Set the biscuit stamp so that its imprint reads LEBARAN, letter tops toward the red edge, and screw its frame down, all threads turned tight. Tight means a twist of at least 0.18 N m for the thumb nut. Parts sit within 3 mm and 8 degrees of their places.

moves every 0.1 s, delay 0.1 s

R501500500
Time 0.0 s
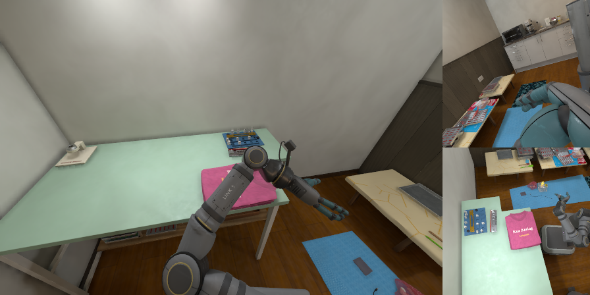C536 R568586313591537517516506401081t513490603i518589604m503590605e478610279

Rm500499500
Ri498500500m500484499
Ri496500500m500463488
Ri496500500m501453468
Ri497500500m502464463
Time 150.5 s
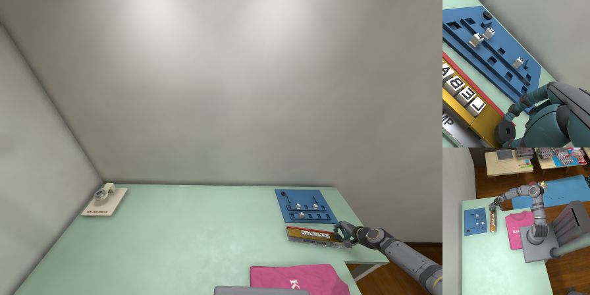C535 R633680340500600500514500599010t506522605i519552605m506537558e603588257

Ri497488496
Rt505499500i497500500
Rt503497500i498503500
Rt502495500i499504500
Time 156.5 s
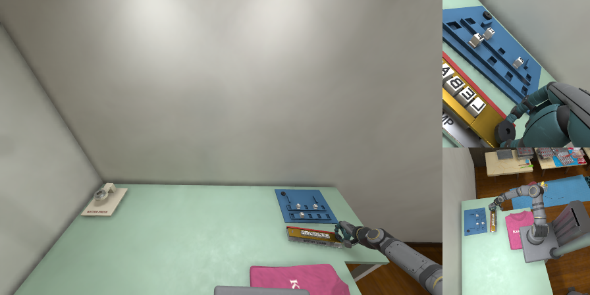C535 R633680340500600500514500599011t508521605i516552606m506538558e603588257

Rt504498500i497502500
Rt503495500i499505500
Rt501495500i501504500
Rt496498500i506502500
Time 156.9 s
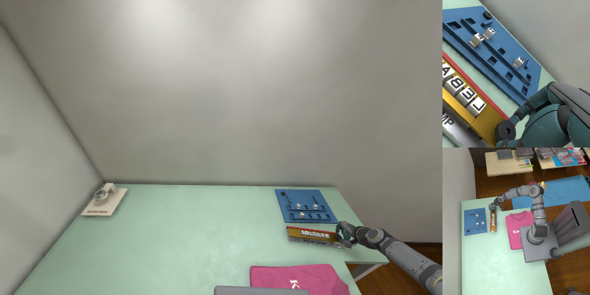C535 R632680340500600500514500599016t513518605i513556606m506538558e603588257

Rt489502500i511498500
Rt486506500i513495500
Rt489507500i508493500
Rt497509500i502492499
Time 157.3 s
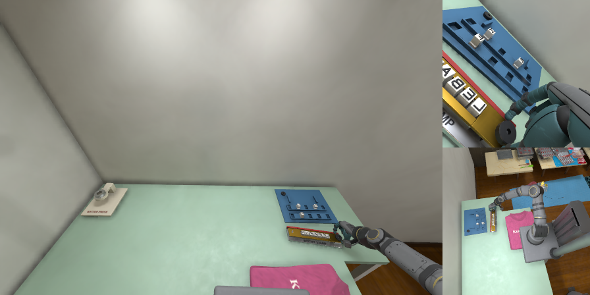C535 R633680340500600500514500599016t503518605i523555606m506538558e603588257

Rt505511499i496489497
Rt509513498i493488496
Rt510507499
Ri494491497
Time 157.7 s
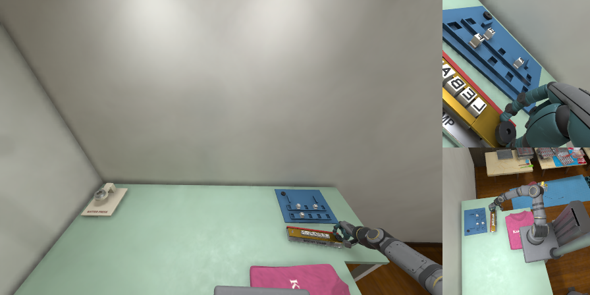C535 R633680340500600500514500599004t501526605i525548605m506538558e603588257

Rt510507499
Rt511508498i494491496
Rt511509498i494491496
Rt512509497i494491495
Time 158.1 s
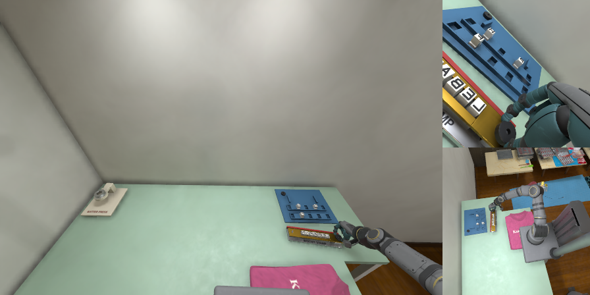C535 R633680340500600500514500599008t504523605i522550606m506538558e603588257

Ri494490495
Rt510512497i495489496
Rt509513497
Rt503500500i498501500
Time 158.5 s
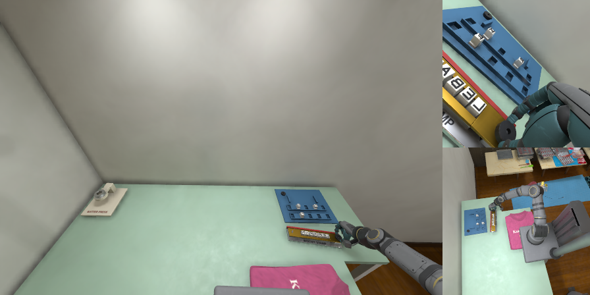C535 R633680340500600500514500599012t511520605i514553605m506538558e603588257

Rt502497500i500504500
Rt501496500i500505500
Rt497497500i503503500
Rt491500500i509500500
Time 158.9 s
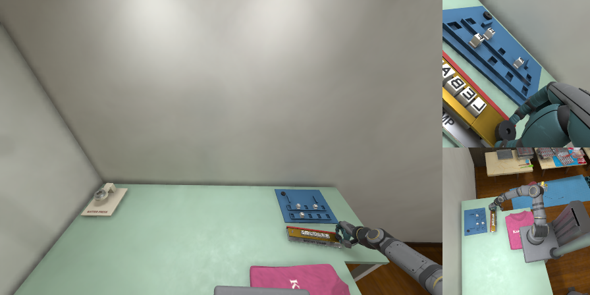C535 R633680340500600500514500599018t513517605i513557605m506538558e603588257

Rt486504500i513496500
Rt487507500i511494500
Rt494508499i505492499
Rt503511499i498490498
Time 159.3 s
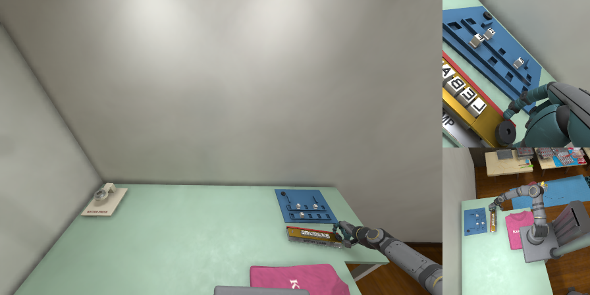C535 R633680340500600500514500599013t498520605i526553606m506538558e603588257

Rt509513499i494488497
Rt511508500i494490497
hold
Rt510507499i494491497
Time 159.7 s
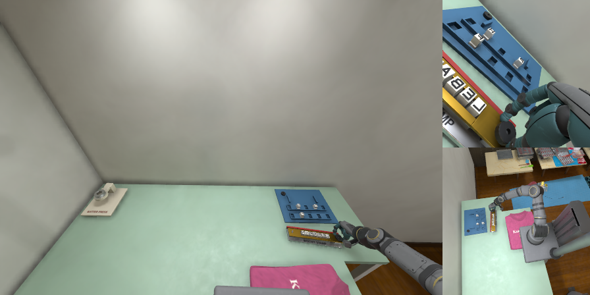C535 R633680340500600500514500599005t501526605i525548605m506538558e603588257

Rt510507498i493491496
Rt511508498
Rt511509497i494491495
Rt511510497i495490496
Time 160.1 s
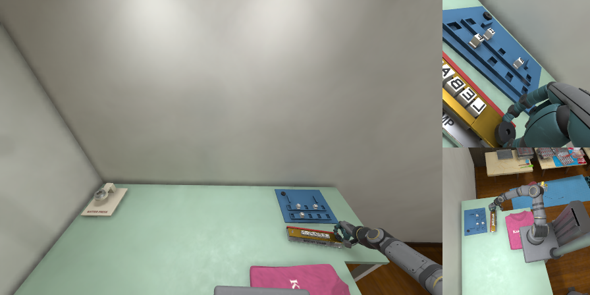C535 R633680340500600500514500599009t505522605i521551606m506538558e603588257

Rt510511497i495490496
Rt509512497
Rt504500500i496501500
Rt502498500i498503500
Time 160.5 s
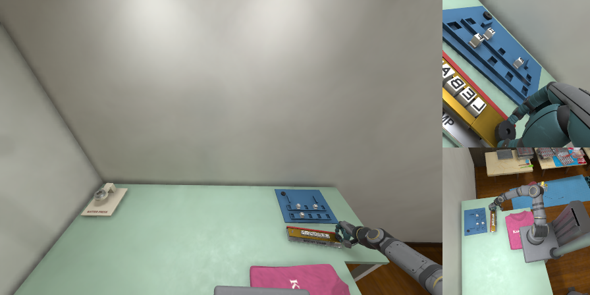C535 R633680340500600500514500599012t511520605i514552605m506538558e603588257

Rt501496500i499505500
Rt500497500i502503500
Rt494499500i507501500
Rt488502500i512497500
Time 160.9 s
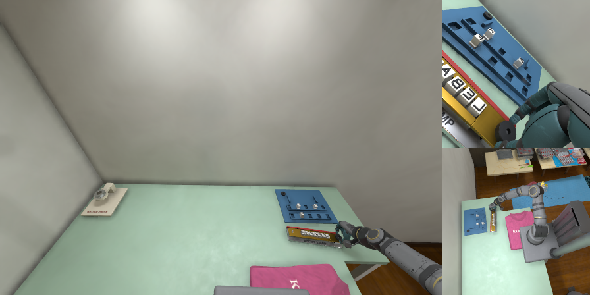C535 R633680340500600500514500599018t512517605i514557605m506538558e603588257

Rt486506500i513494500
Rt491507499i508494499
Rt499509499i501492498
Rt507512499i495489497
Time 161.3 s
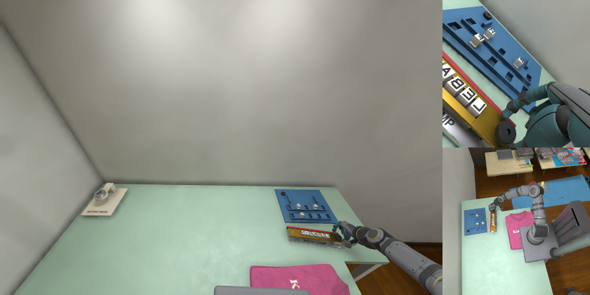C535 R633680340500600500514500599012t499521605i527552605m506538558e603588257

Rt510512499i493487497
Rt510507500i494491498
Ri494491497
Rt510507499i493491496
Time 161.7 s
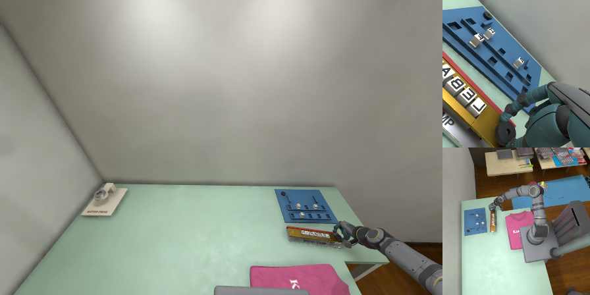C535 R633680340500600500514500599005t501525605i525548605m506538558e603588257

Rt511508498i493491496
Rt511509497i493491495
Rt511510497
Rt510511497i495490496
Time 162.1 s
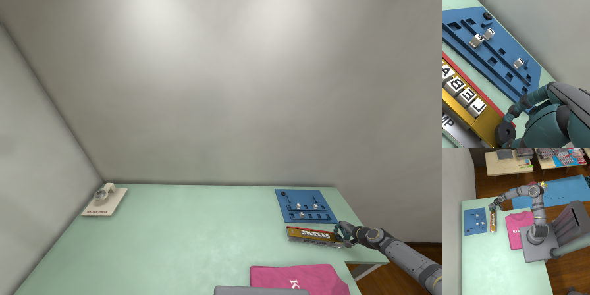C535 R633680340500600500514500599010t506522605i519551605m506538558e603588257

Rt509512497i496489496
Rt508513497
Rt503499500i498502500
Rt501496500i499505500
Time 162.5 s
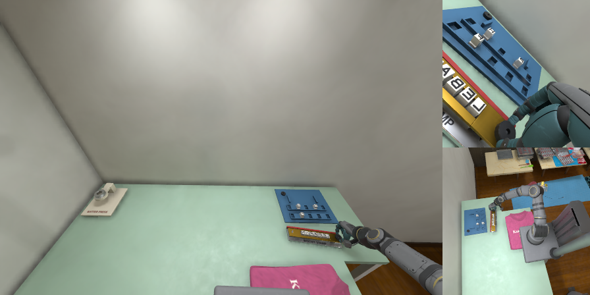C535 R633680340500600500514500599012t513520605i513553605m506538558e603588257

Rt500496500i500505500
Rt496497500i505502500
Rt490501500i510499500
Rt486505500i513495500
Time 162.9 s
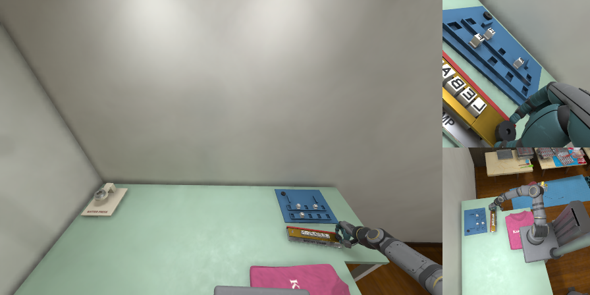C535 R633680340500600500514500599018t512516605i514557605m506538558e603588257

Rt487507500i510494500
Rt496508499i504492499
Rt504511499i497489498
Rt510513498i493487496
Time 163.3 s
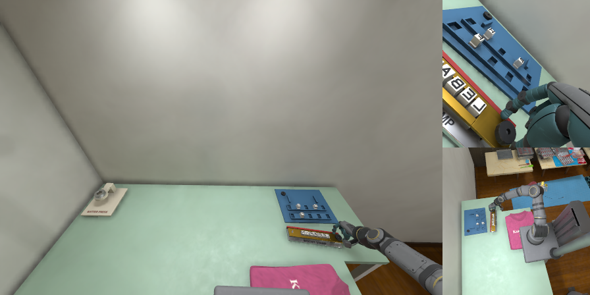C535 R633680340500600500514500599007t499524605i527550605m506538558e603588257

Rt511508500
Rt510506500i494491497
Rt511506499i494491496
Ri493491496
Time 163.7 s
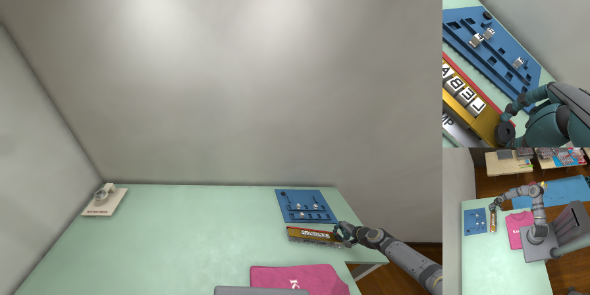C535 R633680340500600500514500599005t502525605i525549605m506538558e603588257

Rt511508498i493491496
Rt511509498i493491496
Rt512510497
Ri496489496
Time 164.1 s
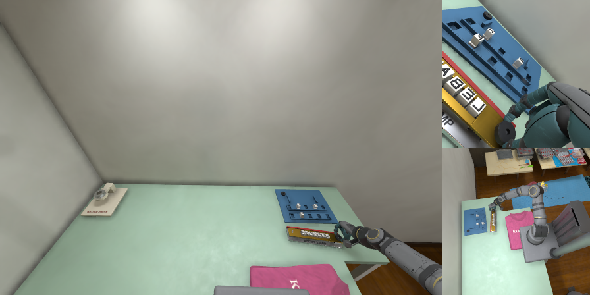C535 R633680340500600500514500599010t506522605i518552606m506538558e603588257

Rt510512497
Rt505499500i497501500
Rt503497500i498503500
Rt502495499i499505499
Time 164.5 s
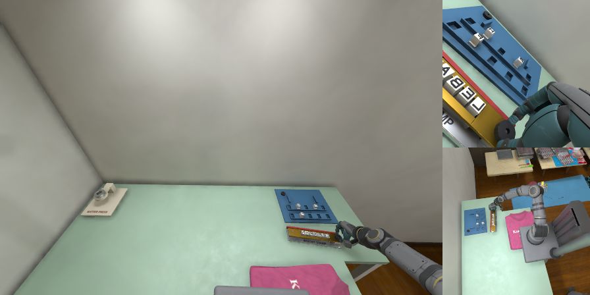C535 R633680340500600500514500599013t511520605i514553606m506538558e603588257

Rt499497499i502503499
Rt493499500i508501500
Rt487504500i512497500
Rt486507500i512494500
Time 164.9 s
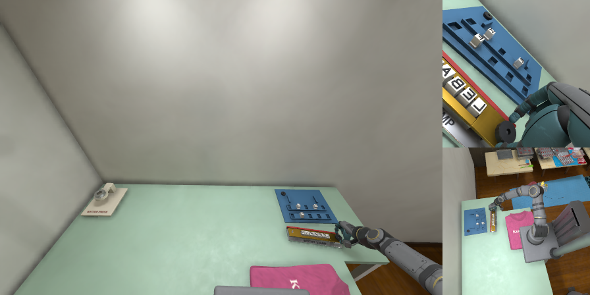C535 R633680340500600500514500599019t509516604i518557605m506538558e603588257

Rt492508500i506493500
Rt501510500i500490499
Rt508512499i494488497
Rt510512499i493488496
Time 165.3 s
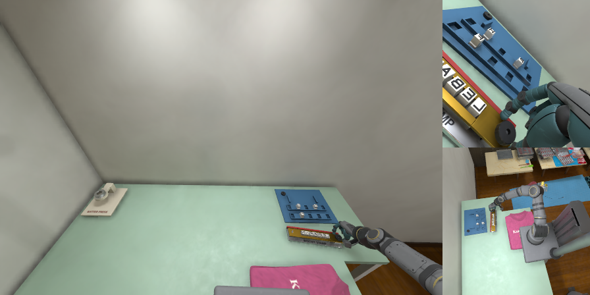C535 R633680340500600500514500599005t500525605i526548605m506538558e603588257

Rt510507500i494491497
Rt510506499
Rt511507499i494491496
Rt511508498i494491496
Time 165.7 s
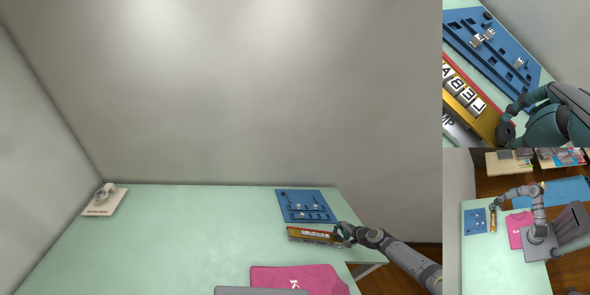C535 R633680340500600500514500599006t502525605i524549605m506538558e603588257

Rt511509498i493491496
Rt511510497
Rt511511497i494490496
hold
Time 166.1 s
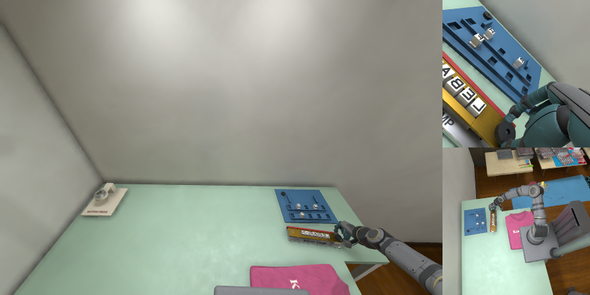C535 R633680340500600500514500599011t507521605i518552606m506538558e603588257

Rt509513497
Rt503498499i498502499
Rt502496499i499505499
Rt499496500i500505500
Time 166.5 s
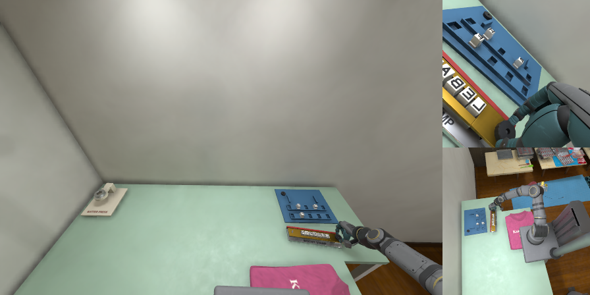C535 R633680340500600500514500599014t513519605i513554605m506538558e603588257

Rt494498500i505502500
Rt489502500i511498500
Rt486506500i513494500
Rt490507500i509494500
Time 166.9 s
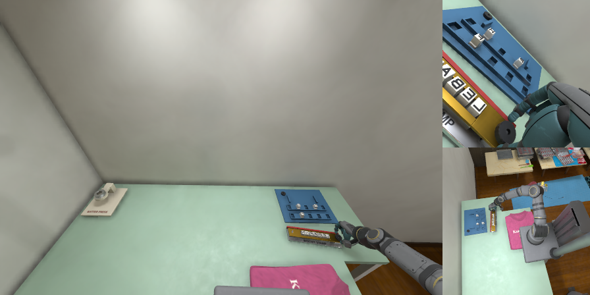C535 R633680340500600500514500599018t507516605i518557605m506538558e603588257

Rt497509500i502492499
Rt506511500i496489498
Rt509513499i493487497
Rt510507499i494490497
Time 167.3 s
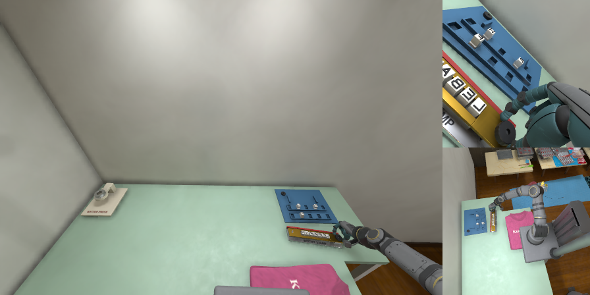C535 R633680340500600500514500599004t500526605i526548605m506538558e603588257

Rt510507499
Rt511507499i494491496
Rt511508498i494491495
Rt511508498i493491496
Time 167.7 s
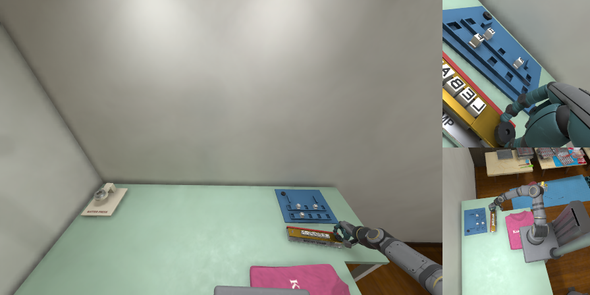C535 R633680340500600500514500599007t503524605i524549606m506538558e603588257

Rt511509497i493491495
Rt511510497i494490496
Rt510512497i496489496
Ri497489496
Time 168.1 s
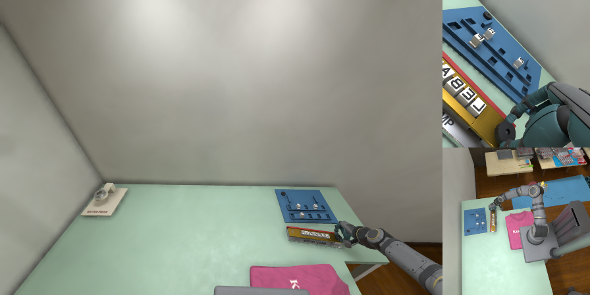C535 R633680340500600500514500599012t509521605i516552605m506538558e603588257

Rt503499500i497501500
Rt502496500i499504500
Rt501496500i500505500
Rt497497500i504503500
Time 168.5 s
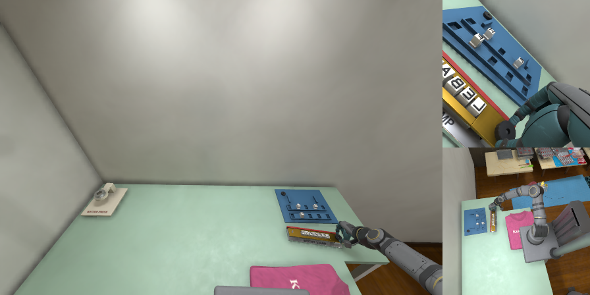C535 R633680340500600500514500599015t513518605i513554605m506538558e603588257

Rt491500500i509500500
Rt486504500i513496500
Rt487507500i511494500
Rt494508499i505493499
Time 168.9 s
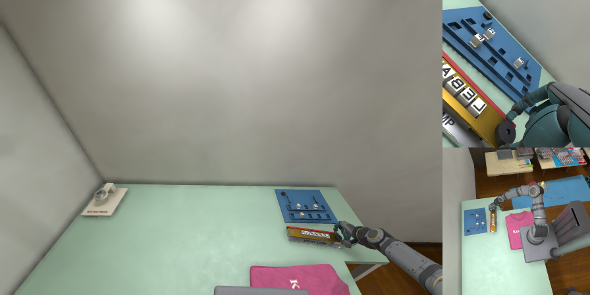C535 R633680340500600500514500599016t502518605i524555606m506538558e603588257

Rt503511499i498490498
Rt509513499i494487497
Rt511508500i494490497
Ri494491497
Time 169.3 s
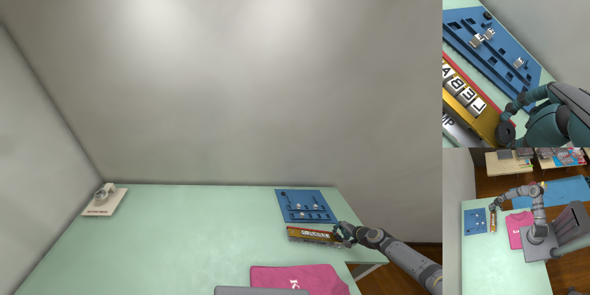C535 R633680340500600500514500599004t500526605i526548605m506538558e603588257

Rt510507499i493491496
Rt510507498
Rt511508498i493491496
Rt512509497
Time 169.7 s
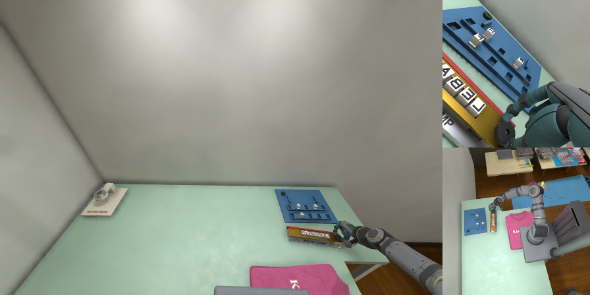C535 R633680340500600500514500599007t503524605i523550605m506538558e603588257

Rt512510497i494490495
Rt511511497
Rt510512497i497489496
Rt505499500i497500500
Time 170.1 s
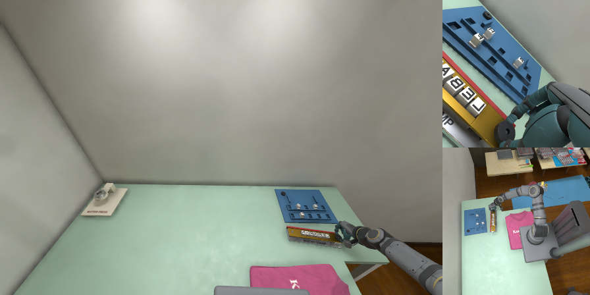C535 R633680340500600500514500599012t510521605i516553605m506538558e603588257

Rt503497500i498503500
Rt502495500i499504500
Rt499497500i501503500
Rt494499500i507501500
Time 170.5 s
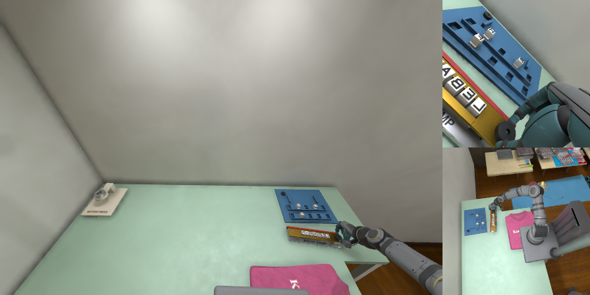C535 R633680340500600500514500599017t513517605i513556605m506538558e603588257

Rt488503500i512497500
Rt487506500i513494500
Rt491508500i508493500
Rt499509500i501492499
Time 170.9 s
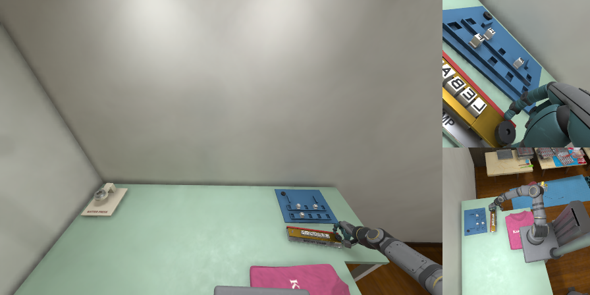C535 R633680340500600500514500599015t502518605i524554606m506538558e603588257

Rt506512499i494489497
Rt509512499i492488496
Rt510507499i494491496
Rt510507499
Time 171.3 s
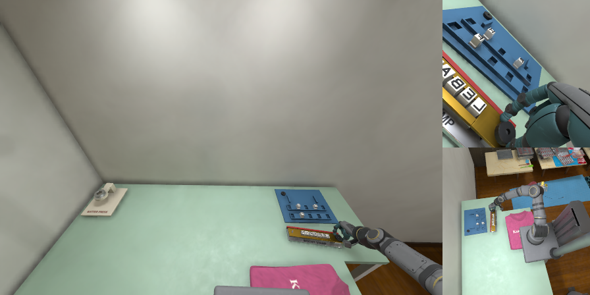C535 R633680340500600500514500599004t501526605i525548605m506538558e603588257

Rt511507498i495491496
Rt511508498i494491496
Rt511508498i493491496
Rt511509498i493491496
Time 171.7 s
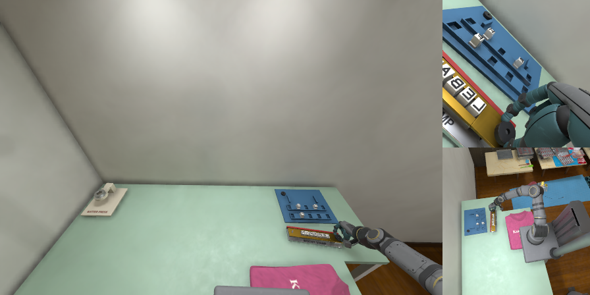C535 R633680340500600500514500599007t504524605i523549605m506538558e603588257

Rt511511497i494490496
Rt510512497i496489496
hold
Rt503499500i498502500
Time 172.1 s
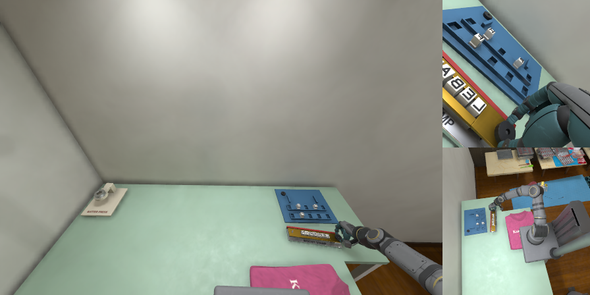C535 R633680340500600500514500599012t511520605i514552605m506538558e603588257

Rt502496500i499505500
Rt500496499
Rt496498499i504503499
Rt490501500i510499500
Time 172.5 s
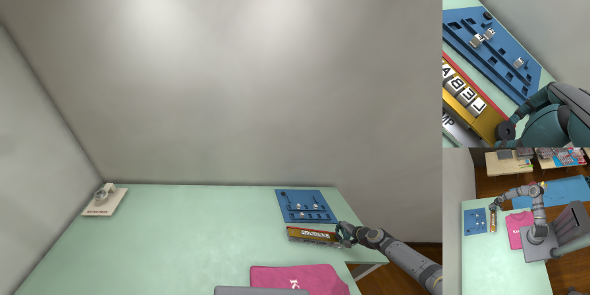C535 R633680340500600500514500599018t513516605i513557605m506538558e603588257

Rt486505500i513495500
Rt488507500i511494500
Rt496508500i504492499
Rt504511500i497490498
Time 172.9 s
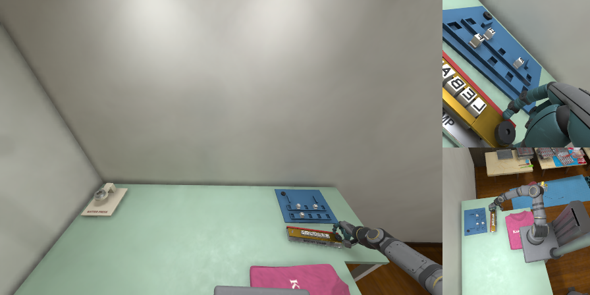C535 R633680340500600500514500599011t499521605i527552605m506538558e603588257

Rt509513499i493487497
Rt510508499
Rt510507499i494491497
Rt510507499
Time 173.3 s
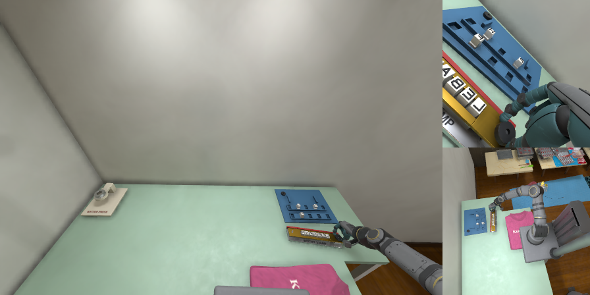C535 R633680340500600500514500599004t501526605i526548605m506538558e603588257

Rt510508499i493492496
Rt511508498i493491496
Rt511509497i493491495
Rt511510497i494490496
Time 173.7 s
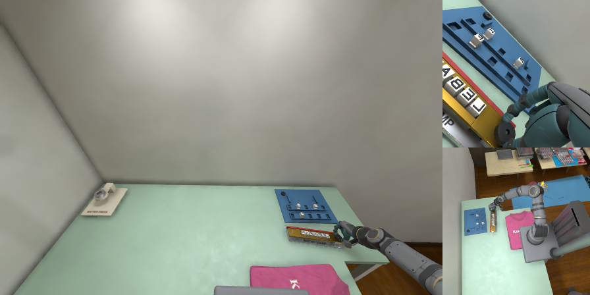C535 R633680340500600500514500599008t504523605i522550606m506538558e603588257

Rt510512497
Rt509513497i497489496
Rt504500500i497501500
Rt502497499i498504499
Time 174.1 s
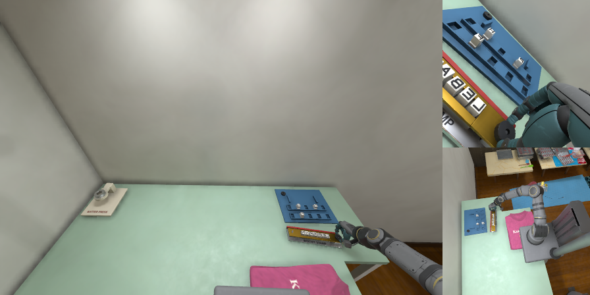C535 R633680340500600500514500599012t512520605i514553605m506538558e603588257

Rt500496499i499505499
Rt497497500i502503500
Rt492499500i508501500
Rt487503500i512496500
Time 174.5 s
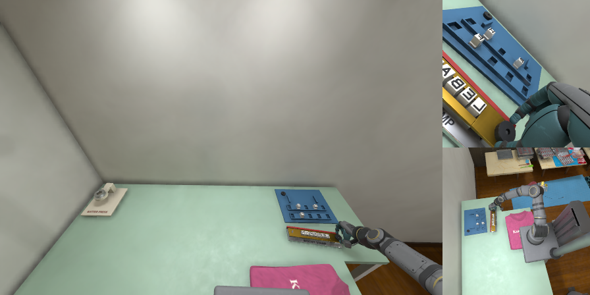C535 R633680340500600500514500599019t511516605i514557605m506538558e603588257

Rt487507500i512494500
Rt493508500i507493500
Rt501510500i500491499
Rt508512499i494488497
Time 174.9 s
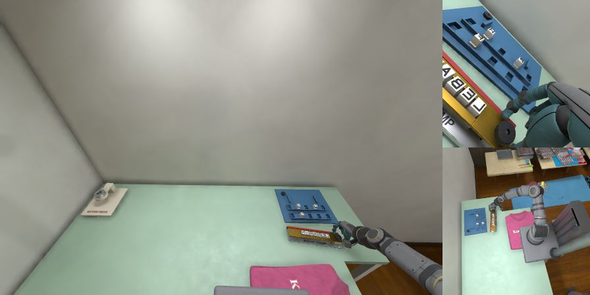C535 R633680340500600500514500599009t499522605i527551605m506538558e603588257

Rt509512498i492488496
Rt510507500i494491497
Rt510506499
Rt511507499i495491496
